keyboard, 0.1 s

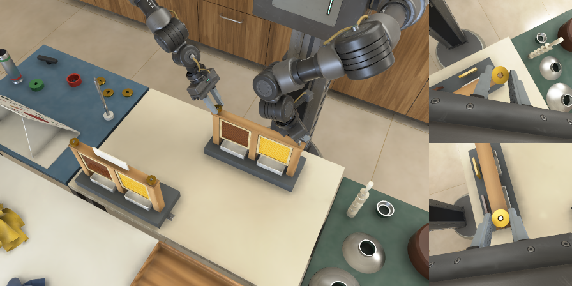R -1 974 842, 46 84 -29, -53 0 -85, 29. L 265 933 696, 52 83 20, 37 0 -93, 28. Base. Camera 1210, -1 82 58, 100 1 0

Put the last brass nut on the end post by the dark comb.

R> x29 L> f5 x28
